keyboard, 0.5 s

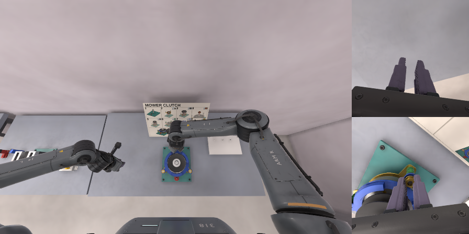R 5 793 119, 0 100 0, 71 0 70, 16. L -326 744 20, 0 100 0, 87 0 -50, 20. Base. Head 0 67. Camera 902, 0 92 39, 100 0 0

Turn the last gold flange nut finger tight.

R> s1 e58 x16
